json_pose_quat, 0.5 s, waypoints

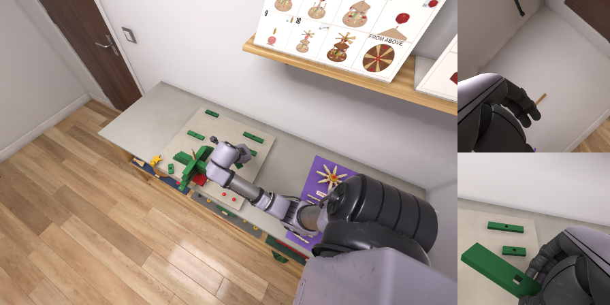R 377 -433 199, 26 -3 -97, -43 -90 -8, 20, tips 15 30 124, 22 65 125, 5 64 125, -12 43 56, -28 39 51. L 478 295 345, 69 8 -72, -73 12 -68, 42, tips 15 -18 124, 23 -76 125, 5 -75 125, -13 -76 122, -34 -76 109. Base. Head -60 58. Camera 194 -60 894, 27 -46 -84, -87 -50 0
{"right": {"position": [0.377, -0.433, 0.199], "rotation": [0.013, -0.965, 0.226, -0.130], "gripper": 0.020, "thumb": [0.015, 0.030, 0.124], "index": [0.022, 0.065, 0.125], "middle": [0.005, 0.064, 0.125], "ring": [-0.012, 0.043, 0.056], "little": [-0.028, 0.039, 0.051]}, "left": {"position": [0.478, 0.295, 0.345], "rotation": [0.303, -0.626, 0.686, -0.216], "gripper": 0.042, "thumb": [0.015, -0.018, 0.124], "index": [0.023, -0.076, 0.125], "middle": [0.005, -0.075, 0.125], "ring": [-0.013, -0.076, 0.122], "little": [-0.034, -0.076, 0.109]}, "base": [0.000, 0.000, 0.000], "head": [-1.051, 1.006]}

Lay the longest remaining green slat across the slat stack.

{"right": {"position": [0.492, -0.364, 0.293], "rotation": [-0.009, -0.997, 0.004, -0.081], "gripper": 0.005, "thumb": [0.019, 0.059, 0.112], "index": [0.021, 0.048, 0.119], "middle": [0.005, 0.049, 0.119], "little": [-0.027, 0.039, 0.052]}, "left": {"position": [0.478, 0.295, 0.344], "rotation": [0.302, -0.625, 0.686, -0.216], "index": [0.023, -0.075, 0.125], "ring": [-0.014, -0.076, 0.122]}}
